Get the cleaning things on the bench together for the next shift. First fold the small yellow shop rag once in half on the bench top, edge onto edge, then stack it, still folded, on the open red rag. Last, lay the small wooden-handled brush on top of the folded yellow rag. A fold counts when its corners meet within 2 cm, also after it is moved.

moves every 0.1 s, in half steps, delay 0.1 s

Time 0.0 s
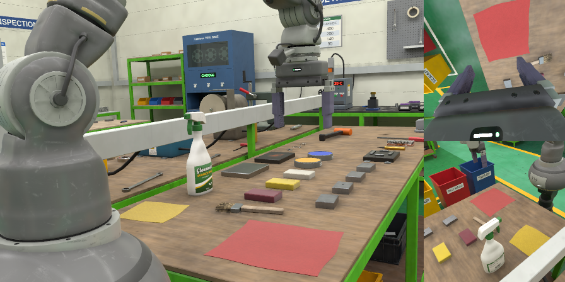C507 R547521464500600500416500555094e488424417

hold
R488504507
R471514521500498500495
R444526543501498502500
R422538559501496502492
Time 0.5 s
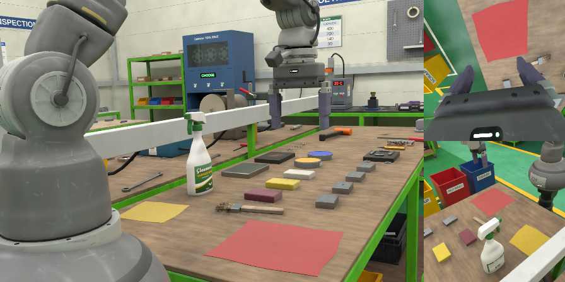C507 R543523467500600500416500554094e487424419

R404544573502496503500
R396548578502496503494
R391550581502496503500
R391552581502496503497
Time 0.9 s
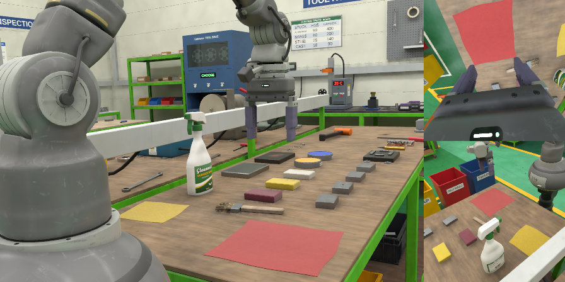C507 R530530477498600501415498553082e484424423

R391552581
R392552583502496503497
R391550581502496503500
R391550581502494503497
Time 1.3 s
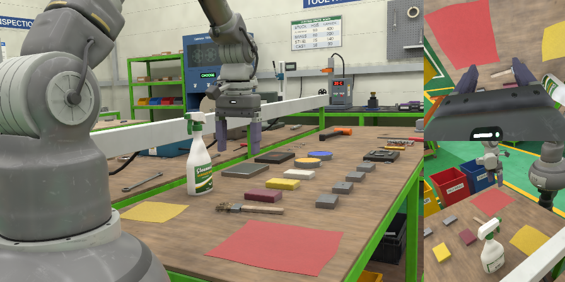C507 R510539492497600501414496551076e479428434

R391550581
R391552581502496503496
R392552583502496503500
R392552583504496502497
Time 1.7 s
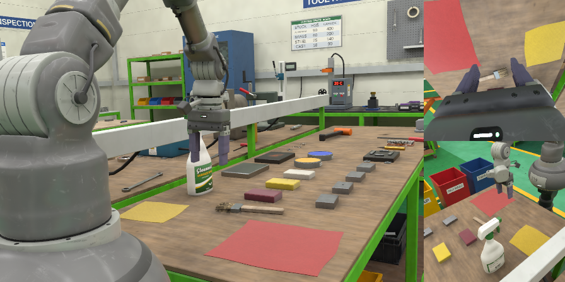C507 R493548506495600502413495549069e474434444

R391552581504496502500
R391550581504496502497
R391550581502496503500
R392552583502494503496
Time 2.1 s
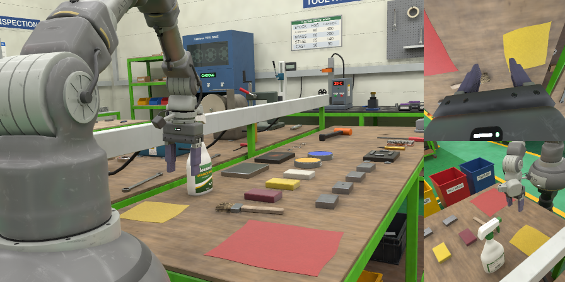C507 R475556519494600503412493547063e467442454

R391552581502494503500
R391552581
R396554578504496502500
R401560575504496502497
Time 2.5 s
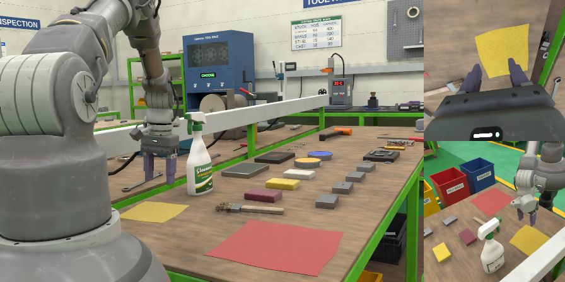C507 R458565532492600503411492544059e459454464

R412568567
R427576556502498503500
R444574543
R462564529
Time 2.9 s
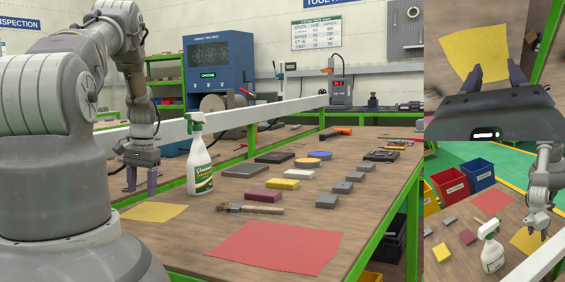C507 R445576542491600503410490543056e452468471

R479544516503500501500
R491524508
hold
hold
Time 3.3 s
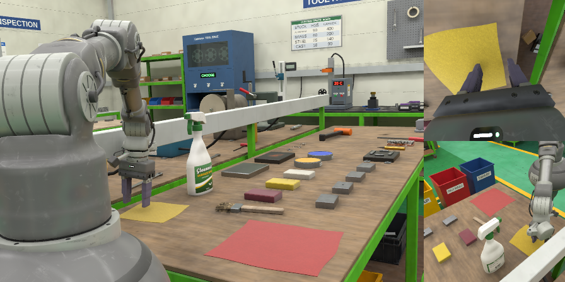C507 R442582544491599504410490542056e451474473

hold
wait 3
R498504501498500497500
R497512502495500489500
R497520502492500484500
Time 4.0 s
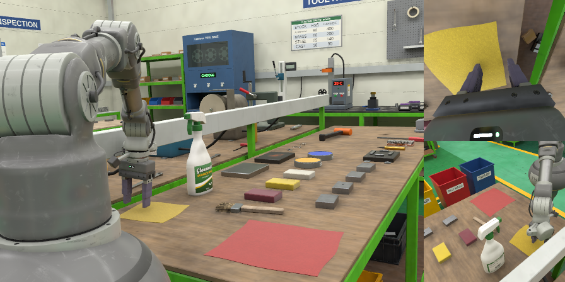C507 R442583544492600504410491543056e450475474

R497522502492502484500
R498518501494502487500
R498514501
R500510500500500496500
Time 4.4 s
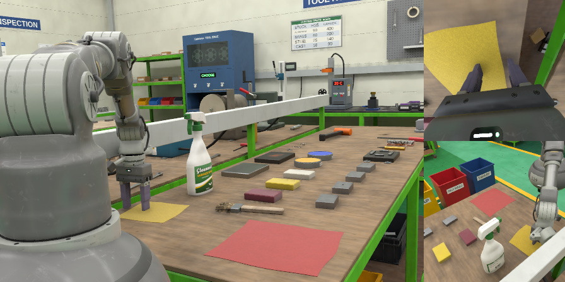C507 R442586545500600500410500544056e445480475

R499510498
hold
R499508498
hold
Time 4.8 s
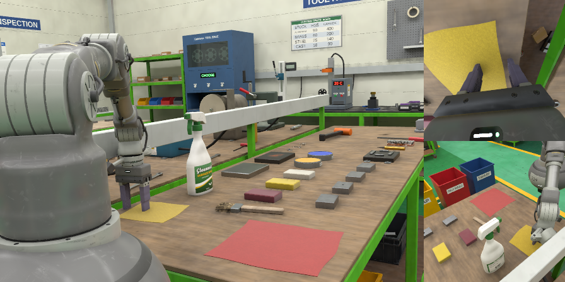C507 R442586545501600500410501543056e444480475

hold
R499506498501500502490
hold
R502506499500500500481
hold
R503506498498500501478
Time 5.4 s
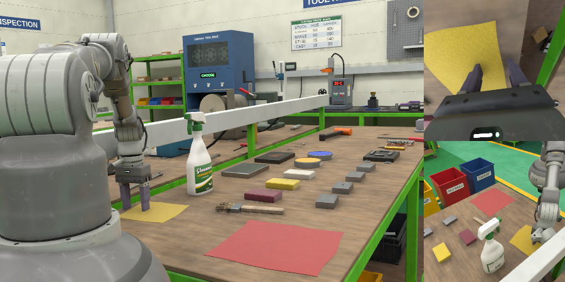C507 R442586545502600500410502543040e444480475

R502506496498500501500
R502508496500500500490
R502508496499500498500
R502506496499500498491
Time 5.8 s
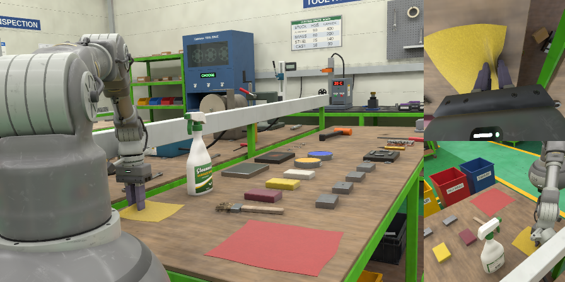C507 R442586545502600499410502544019e444480475

hold
R502508496499500498495
R502508496500500500495
hold
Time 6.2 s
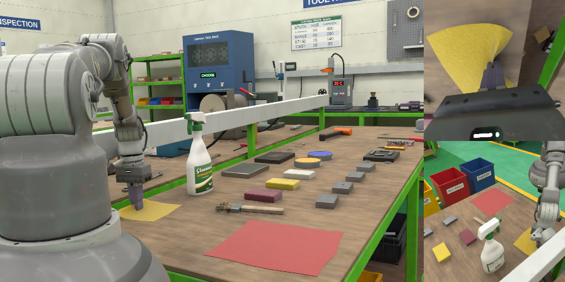C507 R442586544503600499410503543003e443480475

R505506497
hold
hold
R501506497
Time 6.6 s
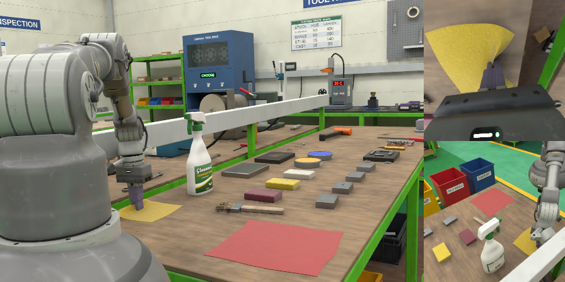C507 R443586544503600499410503544003e444480475

hold
hold
R503488498503500508500
R507476496507502515500
R513458494513504527500
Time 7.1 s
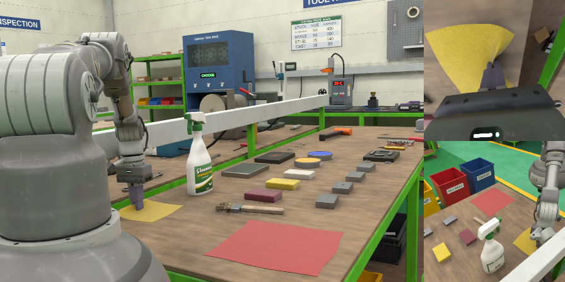C507 R443585544500600500410500544003e446478474

R518446491516506537500
R521446489520504542500
R527454487521502544500
R529466486523502544500
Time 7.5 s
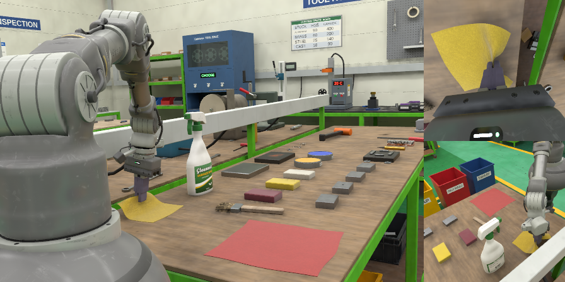C507 R446577542480597510413477545003e460467470

R531476485523500544500
R533490484524500546500
R535502485522500545500
R535518485521500544500
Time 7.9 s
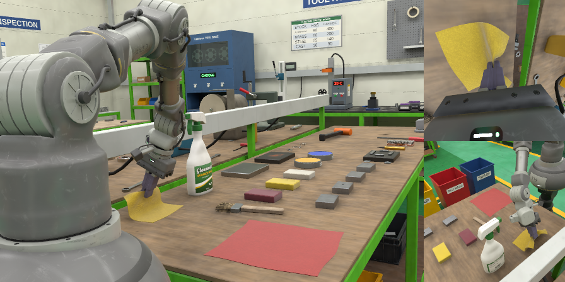C507 R451575540458588522422452540003e482468463

R536526486520500539500
R529534486517500530500
R522534491511500521500
R513526494
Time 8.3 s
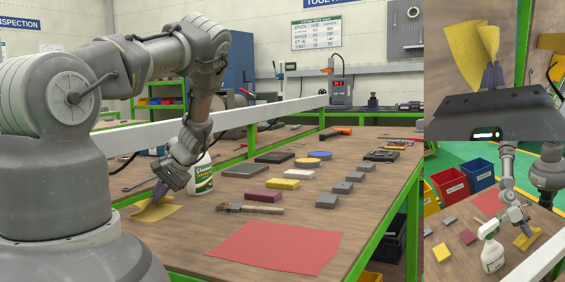C507 R457580538443576530432435535003e499479457

hold
hold
hold
hold
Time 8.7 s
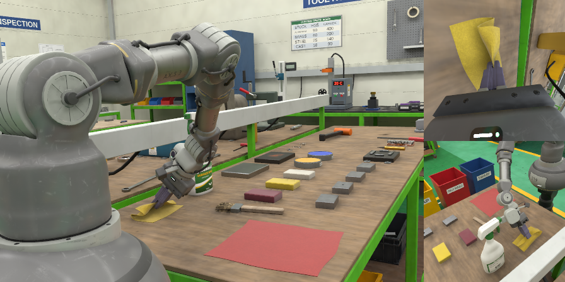C507 R457582538441575530434433534003e501482457

R500500500500502500527
hold
hold
hold
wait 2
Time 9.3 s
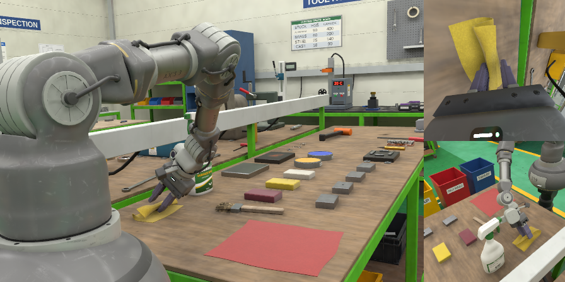C507 R457582538441575531434433535030e501482457

R508490495
R522474486
R530460481496508498504
R530458476491520494500
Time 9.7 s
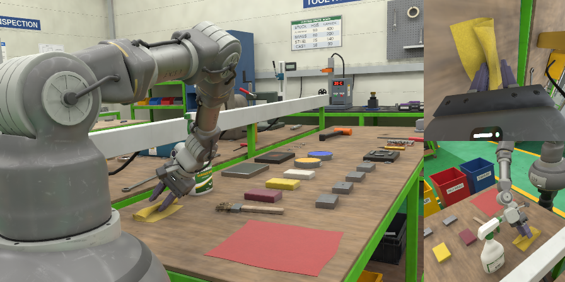C507 R459580537441575531434434535030e502479455

R520464480485532491507
R512476481481538488500
R506484484480542487511
R502488485480544487500
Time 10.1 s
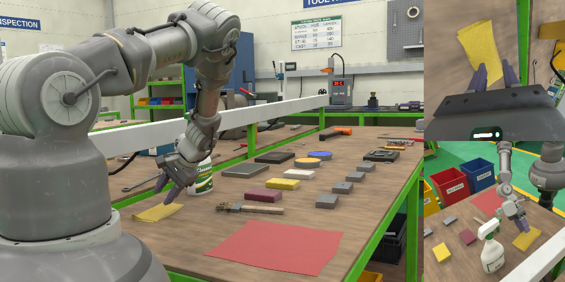C507 R463574533450580534438440551041e498467453

R500490486480544487503
R498492485480544487500
R498494485480542487503
R498494485480544487500
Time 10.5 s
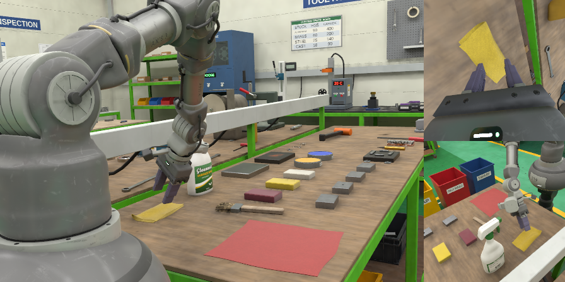C507 R463573531464587535450451571047e487457456

R498494485480544487504
R496494483478544488500
R496496486478544488500
R495498484478544488500
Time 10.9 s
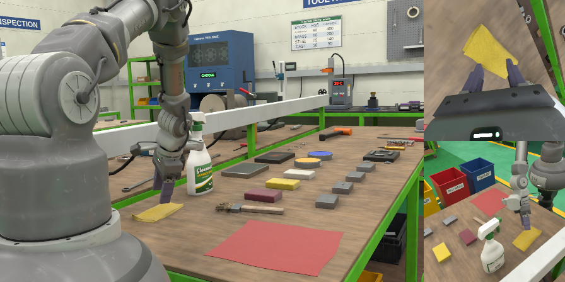C507 R462572529478592532466462586051e471450459

R493500485479544490505
R492500484479544490500
R492504484480544491500
R489508483480544491500
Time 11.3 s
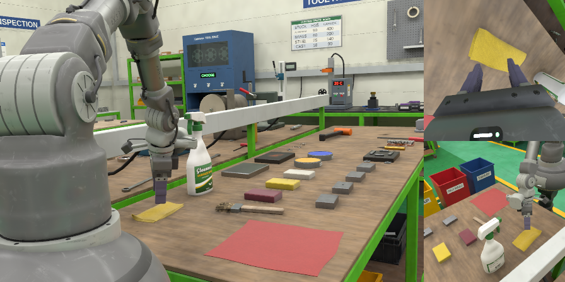C507 R461572526490596525488474596056e454448461

R489512483481544493503
R487514482481546493500
R487518482482546495500
R483522485482546497500
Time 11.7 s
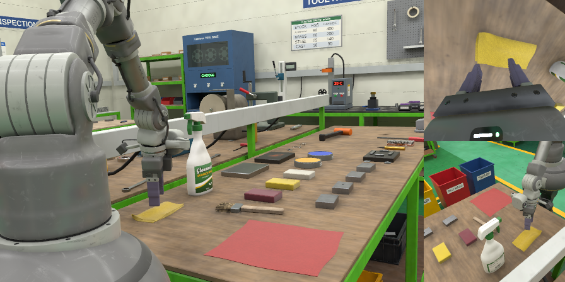C507 R459574523499599516512484598059e441451464

R482528483483546499500
R481532486484544501500
R483530487487538501500
R486524490491530501500
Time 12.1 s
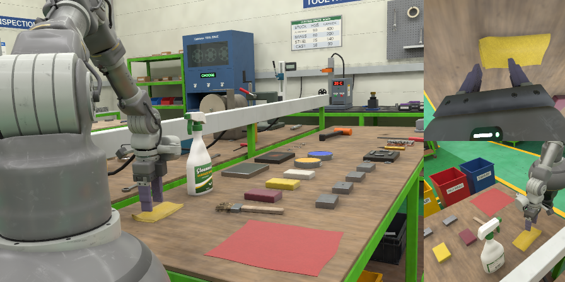C507 R457578521502600506536493593059e433457466

R491516494496520500500
hold
hold
hold
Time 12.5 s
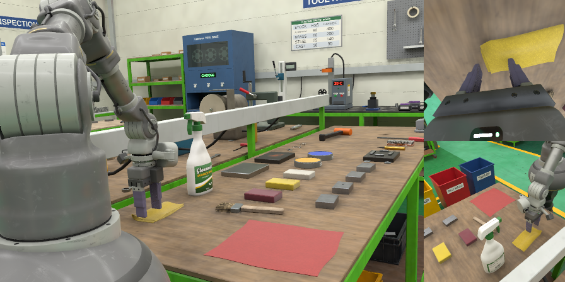C507 R455581520502600503547496588059e431459467

hold
R501504497498498501500
R504512495498496501500
R507520493498494501500
R510524494500492500500
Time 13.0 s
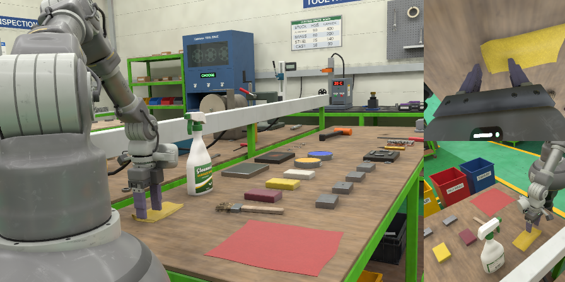C507 R456583520502600502545497589059e432460467

R508520495
R504516495
R502510499
R500508500
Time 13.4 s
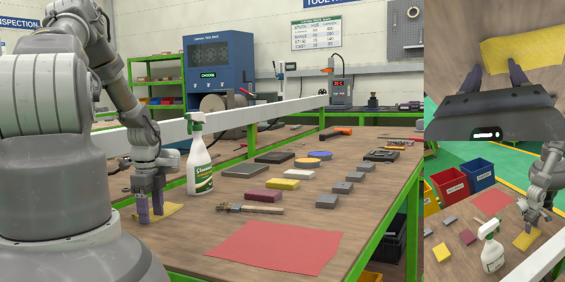C507 R457586519502600502543497590059e433462468

R500508500
R500508500498500501500
hold
hold
hold
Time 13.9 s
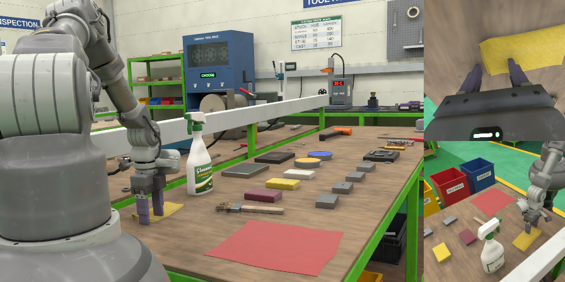C507 R457586519502600503543497590059e433462468

R499506498498500501492
R500506500
R500506500500500500482
R501506502
R500506500500500500490
R500504500502500499490
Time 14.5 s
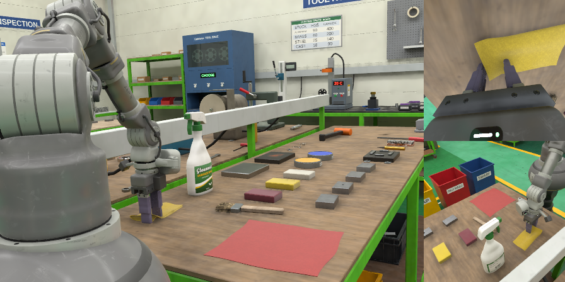C507 R457586519502600504543496590033e433462468

R500506500504500500490
R501506502506500498490
R501506502508500497490
R501504502505500497490
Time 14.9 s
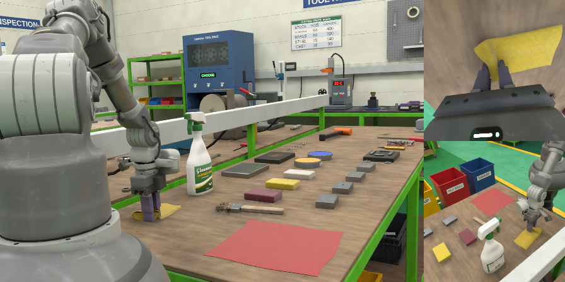C507 R457586520503600507542492590017e433461468

R501506502503500498492
R501506502502500499492
R501506502500500500492
hold
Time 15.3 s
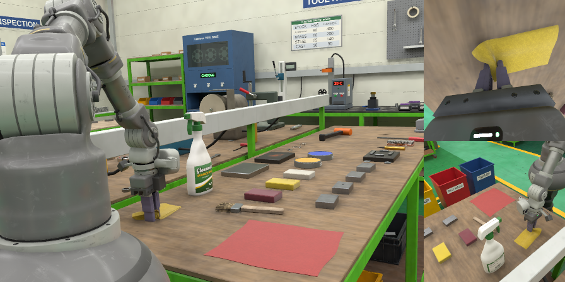C507 R457586520504600509542490590015e433461468

hold
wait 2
R502484499498498501500
R503468498497496502500
R506450494493492504500
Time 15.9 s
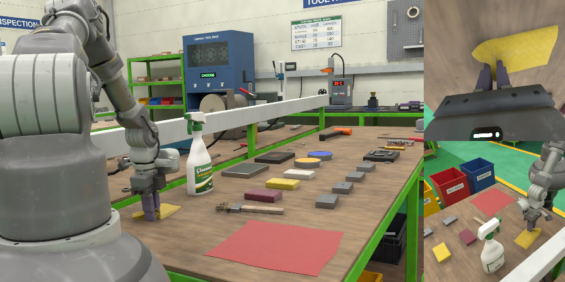C507 R457584520504600508541491591015e433460467

R507442489490488504500
R509448485490482504500
R512462481490478504500
R512476481490478504500
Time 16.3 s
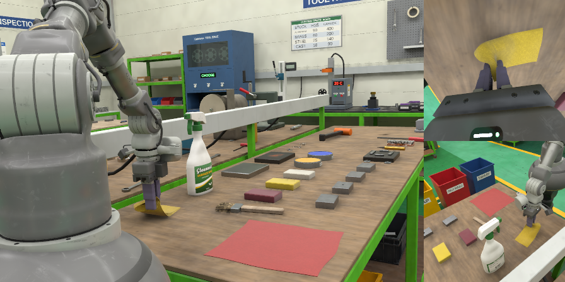C507 R459576518501600504534496594015e435454465

R509486485492482503500
hold
hold
hold
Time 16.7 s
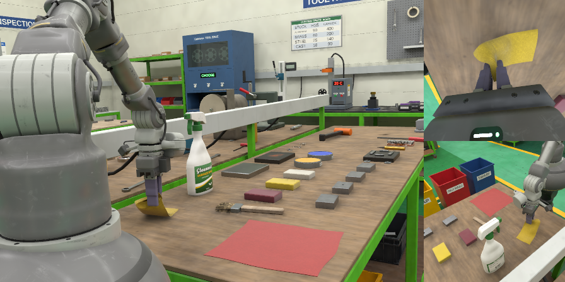C507 R460574516500600500526500597015e437453464

hold
R505500492500492500500
R509500485500482500500
R520498475500470500500
R525498468500462500500
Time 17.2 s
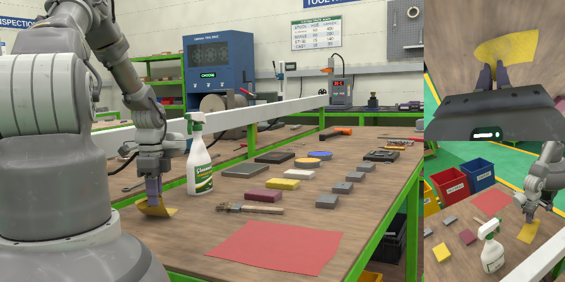C507 R461574515500600500521500598015e438452464

R530498465500456500500
R536498463500452500500
R539498464500450500500
R542498462500450500500
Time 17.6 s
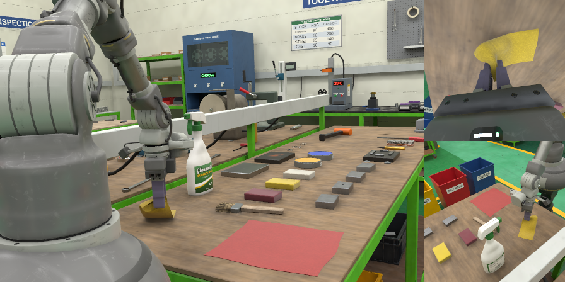C507 R466574509500600500496500600015e445448462

R545500462500452500500
R546500461500452500500
R553500460498452501500
R559500458498450501500
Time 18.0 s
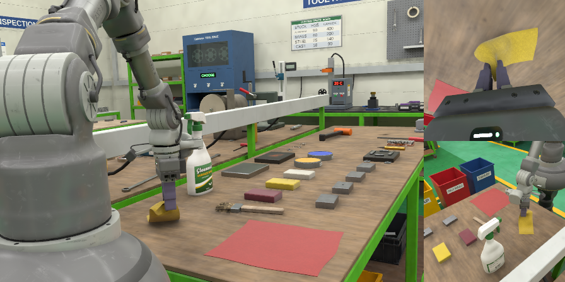C507 R473574503500600500469500595015e453445460

R565498457500450500500
R571498455500452500500
R576498452500454500500
R582500450501454502500
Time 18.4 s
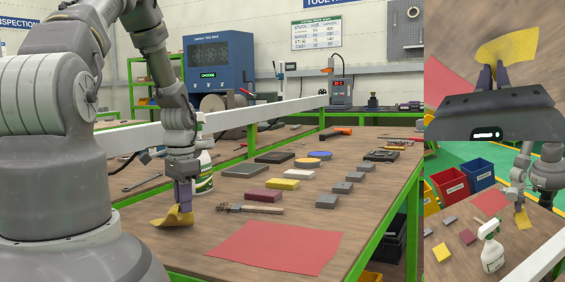C507 R483574496500600500444500583015e464443456

R587500450501458502500
R588500449500462500500
R589498450500468500500
R590498452500472500500
